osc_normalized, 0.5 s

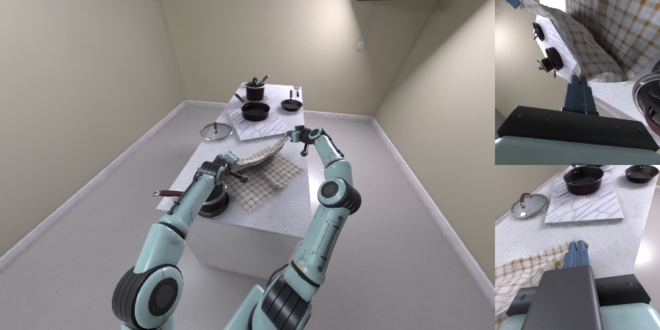R 349 -788 1123, 79 -41 -45, -43 -90 6, 2. L 409 -419 1136, 38 -77 -52, 24 62 -75, 2. Camera 10 -61 1623, 48 -54 -69, -75 -67 0

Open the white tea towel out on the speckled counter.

[0.119, 0.002, 0.114, -0.059, -0.150, -0.092, 0.94, 0.084, -0.013, 0.048, -0.077, -0.068, 0.031, 0.91]
